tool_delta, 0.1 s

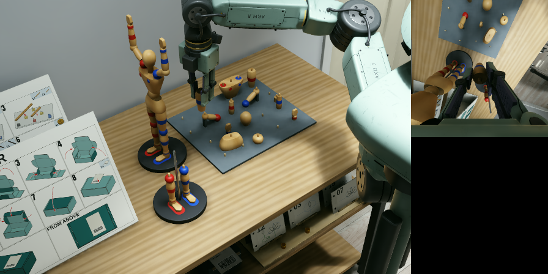R -51 825 1097, -2 100 3, 82 3 -57, 27. Base. Camera 1058, -3 66 75, 100 5 0

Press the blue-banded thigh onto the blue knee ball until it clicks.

R457532490498499498474 B500500500
